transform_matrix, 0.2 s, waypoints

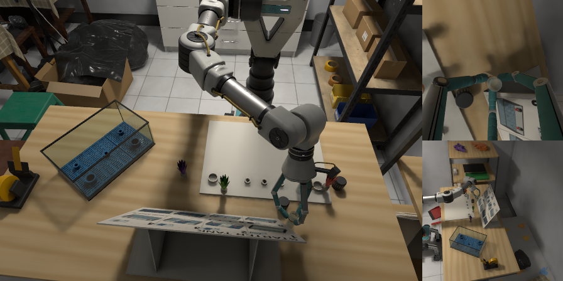R 776 94 65, 39 10 -91, 66 -72 20, 22, tips 0 -17 199, 15 9 199, -16 9 199. Base. Camera 1099 -83 795, -61 -10 -79, -14 99 -2
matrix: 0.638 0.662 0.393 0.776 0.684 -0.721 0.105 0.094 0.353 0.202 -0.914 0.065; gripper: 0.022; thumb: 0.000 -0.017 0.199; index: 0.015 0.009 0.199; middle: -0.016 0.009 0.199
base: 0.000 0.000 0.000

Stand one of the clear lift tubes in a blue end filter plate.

matrix: 0.638 0.662 0.393 0.776 0.684 -0.722 0.105 0.093 0.353 0.202 -0.914 0.076; gripper: 0.005; thumb: 0.000 0.000 0.193; index: -0.004 -0.002 0.192; middle: 0.005 -0.003 0.191
